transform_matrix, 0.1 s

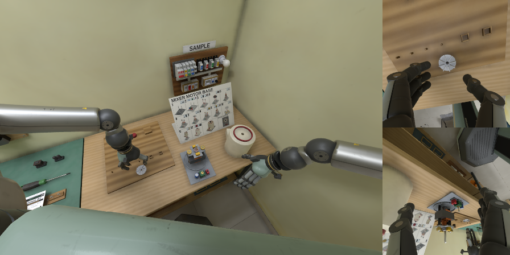R 400 -205 948, 11 46 -88, -97 25 0, 126, tips 0 -76 145, 23 74 147, 0 74 147, -23 74 146. L 381 320 930, 0 3 -100, 20 -98 -3, 65, tips 0 44 145, 23 -39 147, 0 -39 146, -23 -39 146. Base. Head 7 51. Camera 129 10 1573, 62 7 -78, 11 -99 0
right matrix: -0.223 -0.968 0.115 0.400 -0.852 0.251 0.459 -0.205 -0.473 0.004 -0.881 0.948; gripper: 0.126; thumb: 0.000 -0.076 0.145; index: 0.023 0.074 0.147; middle: 0.000 0.074 0.147; ring: -0.023 0.074 0.146
left matrix: 0.980 0.199 -0.003 0.381 0.199 -0.980 0.027 0.320 0.003 -0.027 -1.000 0.930; gripper: 0.065; thumb: 0.000 0.044 0.145; index: 0.023 -0.039 0.147; middle: 0.000 -0.039 0.146; ring: -0.023 -0.039 0.146
base: 0.000 0.000 0.000
head: 0.115 0.889

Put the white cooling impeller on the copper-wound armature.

right matrix: -0.224 -0.968 0.114 0.400 -0.852 0.251 0.459 -0.206 -0.473 0.006 -0.881 0.948; middle: 0.000 0.074 0.146
left matrix: 0.982 0.191 0.002 0.381 0.191 -0.981 0.027 0.321 0.007 -0.027 -1.000 0.902; thumb: 0.000 0.043 0.145; index: 0.023 -0.040 0.147; middle: 0.000 -0.040 0.146; ring: -0.023 -0.040 0.146
